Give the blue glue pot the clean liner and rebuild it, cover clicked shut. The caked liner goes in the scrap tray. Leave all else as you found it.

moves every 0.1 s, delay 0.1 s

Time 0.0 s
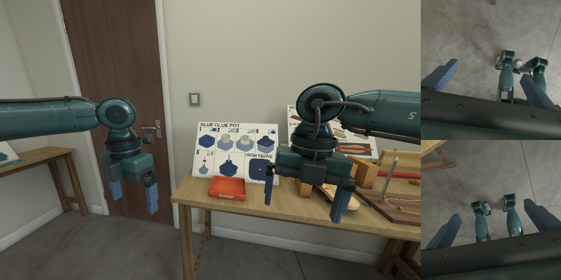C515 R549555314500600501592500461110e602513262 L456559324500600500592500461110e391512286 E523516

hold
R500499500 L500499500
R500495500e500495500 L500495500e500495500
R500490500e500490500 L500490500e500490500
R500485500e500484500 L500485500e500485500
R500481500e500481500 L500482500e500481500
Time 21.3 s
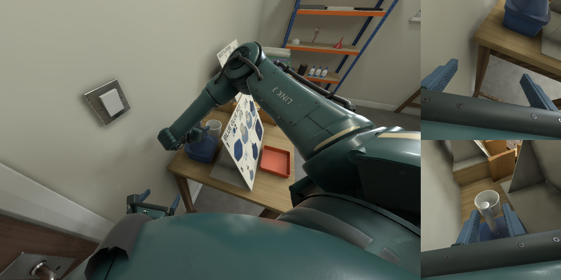C546 R495604375547540579586500449040e524530334 L457634307513553584599500484110e444613187 E473546

hold
R500500500500500501460
R500500500
hold
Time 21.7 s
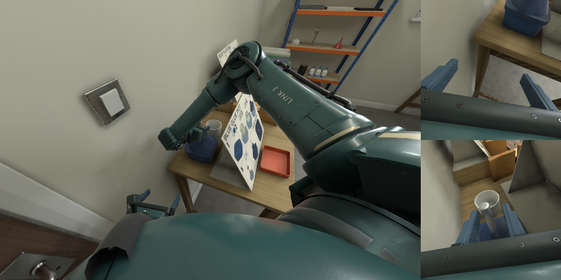C546 R495604375546541579586500449040e524529334 L457634307513553584599500484110e444613187 E473546

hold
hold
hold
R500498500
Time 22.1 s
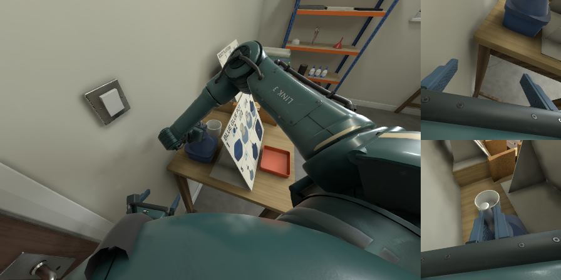C546 R495604376546541579586500449012e524529334 L457634307513553584599500484110e444613187 E473546

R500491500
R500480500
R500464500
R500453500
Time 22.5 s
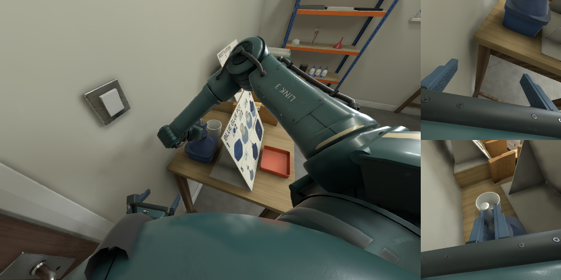C546 R495600376546541579586500449012e525526334 L457634307513553584599500484110e444613187 E473546

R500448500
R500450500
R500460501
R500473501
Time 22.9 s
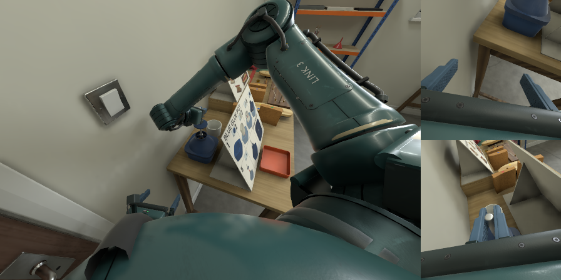C546 R495580375546541579586500450011e531513332 L457634307513553584599500484110e444613187 E473546

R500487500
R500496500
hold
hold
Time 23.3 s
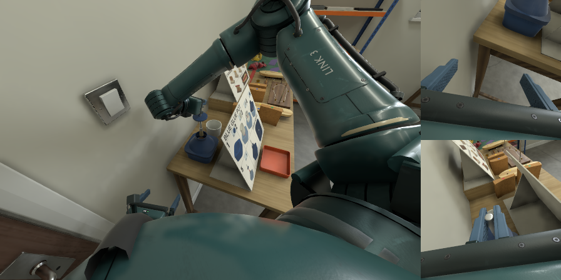C546 R495572376546541579586500449011e533509331 L457634307513553584599500484110e444613187 E473546

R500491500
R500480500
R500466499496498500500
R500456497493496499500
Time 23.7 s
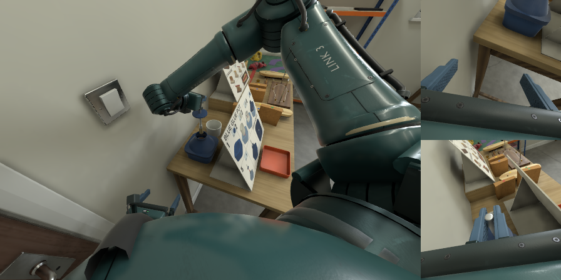C546 R495565375545542578587499450011e535504330 L457634307513553584599500484110e444613187 E473546

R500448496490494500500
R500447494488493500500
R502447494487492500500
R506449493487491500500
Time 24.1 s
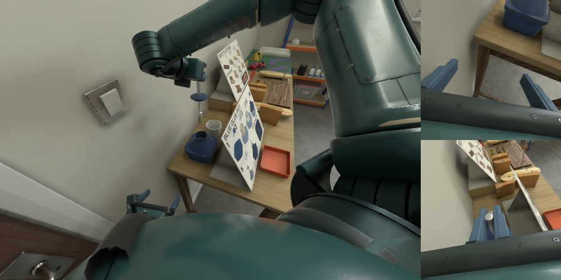C546 R495546373539553575591493458011e544496326 L457634307513553584599500484110e444613187 E473546

R519459489485491500500
R533472485484491500500
R545490483485491499500
R551503483486491499500
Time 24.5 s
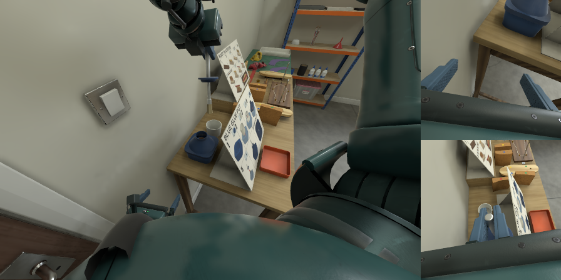C546 R505531368529568567595486473011e560490322 L457634307513553584599500484110e444613187 E473546

R552511482487492500500
R553512482487493500500
R553514481487493499500e556527485
R552516481487493499500e551531483
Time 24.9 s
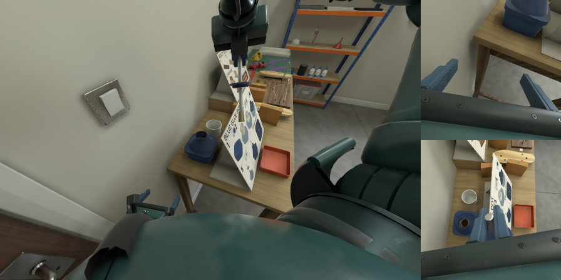C546 R526535361521580556598482489011e585497318 L457634307513553584599500484110e444613187 E473546

R548523481486492499500e547537484
R544531481485492499500
R536541482484492499500
R527548482485492499500
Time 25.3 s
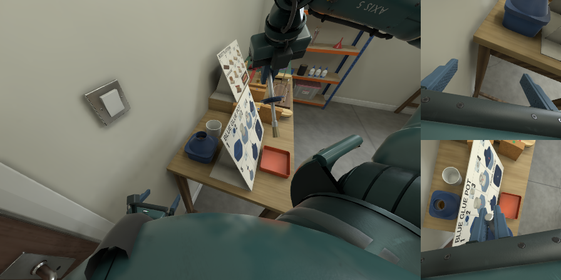C546 R545545353516589542598481504011e605512311 L457634307513553584599500484110e444613187 E473546

R518552484486492500500
R512555485486492500500
R509556486487492500500
R508556486487492500500
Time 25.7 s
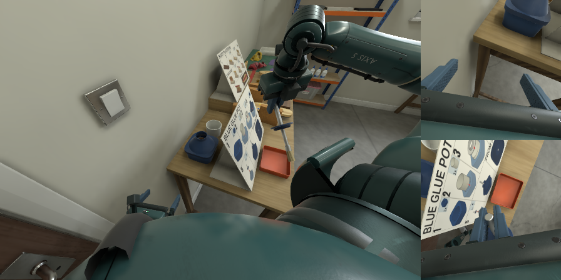C546 R553567347512596525597483520011e614529307 L457634307513553584599500484110e444613187 E473546

R508556486487492500500
R508555486487492500500
R508555486488492500500
R508555486488492500500
